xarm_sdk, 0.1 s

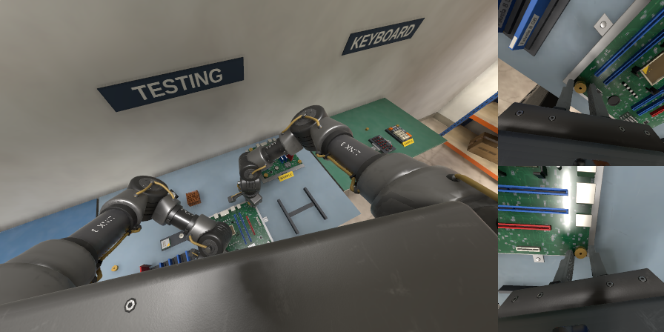R 404 -78 45, 1 0 -100, 88 48 0, 27. L 169 90 44, 0 0 -100, 67 -74 1, 27. Base. Camera 119 -14 814, 53 -11 -84, -20 -98 0
right.set_servo_cartesian([404.5, -78.2, 45.1, 179.8, 0.2, 118.5])
right.set_gripper_position(212)
left.set_servo_cartesian([168.7, 89.6, 43.5, 179.7, 0.0, 41.9])
left.set_gripper_position(211)
base.move(0.0, 0.0, 0.0)

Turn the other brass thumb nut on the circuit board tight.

right.set_servo_cartesian([403.7, -78.5, 44.6, 179.8, 0.2, 148.7])
left.set_servo_cartesian([168.2, 89.7, 43.6, 180.0, 0.1, 73.0])
